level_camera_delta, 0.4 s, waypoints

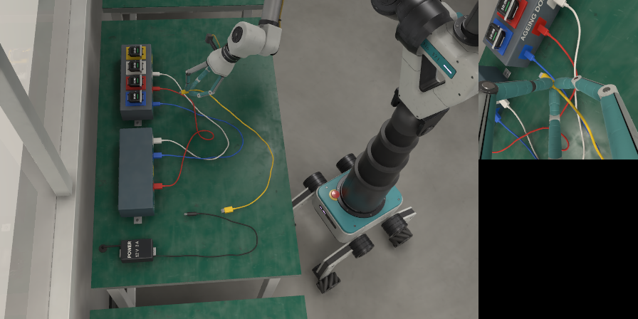R -65 1456 972, -55 84 -6, 83 55 11, 7, tips 0 -15 198, 5 -3 201, -7 -2 201. Base. Camera 1544, 5 89 45, 100 -6 0

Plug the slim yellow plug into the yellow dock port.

R433526639498505512506t500502500i483496493m517496494 B500500500
